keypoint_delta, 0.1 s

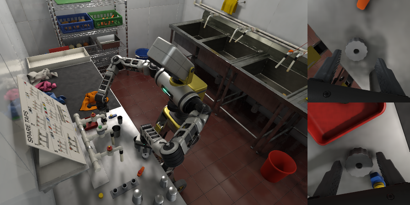R -295 1073 947, 0 100 0, -27 0 96, 60. L 16 1032 663, 0 100 0, -97 0 24, 60. Base. Camera 1095, 5 68 73, 100 -7 0

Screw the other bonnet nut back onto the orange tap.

R500500500 L500500500
